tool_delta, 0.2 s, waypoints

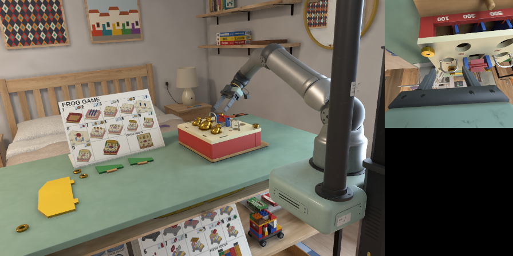R 118 346 1430, -63 67 -39, 51 -2 -86, 65. Base. Camera 502, -2 29 96, 100 7 0

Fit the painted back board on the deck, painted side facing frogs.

R493500493500501499540 B500500500
